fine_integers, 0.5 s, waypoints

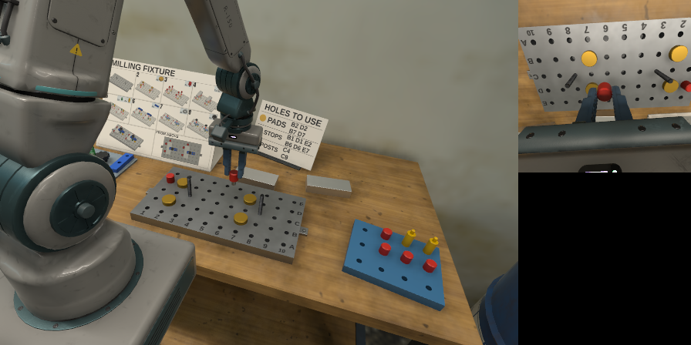R 404 -119 151, 1 0 -100, -3 100 0, 22. Base. Camera -131 -283 552, 80 15 -58, 25 -96 9
40427,-11903,15114,-442,31328,-17,2164,0,0,0

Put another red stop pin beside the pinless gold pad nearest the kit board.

37955,5368,12300,44,31401,74,1164,0,1,3
